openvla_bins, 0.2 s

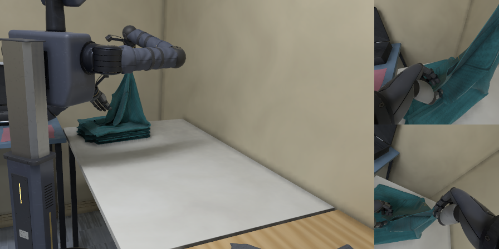R -316 -295 1831, -2 93 36, -22 -36 91, 0, tips 13 44 122, 16 59 126, 3 58 126, -13 51 121, -28 53 109. L -412 -91 1836, 50 72 48, 44 26 -86, 17, tips 16 -33 123, 21 -64 125, 4 -66 124, -12 -66 122, -28 -67 109. Base. Camera 603, 5 -96 -27

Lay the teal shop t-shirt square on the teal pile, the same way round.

128 128 128 128 128 128 1 128 128 128 128 128 128 128 128 128 128 128 128 128 128 128 128 128 128 128 128 128 45 128 130 129 128 127 129 128 128 129 128 128 128 128 128 128 128 128 128
